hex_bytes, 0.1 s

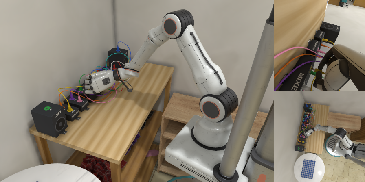R -287 697 1101, -76 39 52, -56 0 -83, 0, tips 25 52 155, 26 78 157, 10 64 89, -14 62 80, -31 60 72. Base. Camera 1620, 0 55 84, 100 -1 0

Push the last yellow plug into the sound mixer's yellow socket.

8267FF804800800800FFF80A8287E680D7E77DA800800800800800800800800800800800800
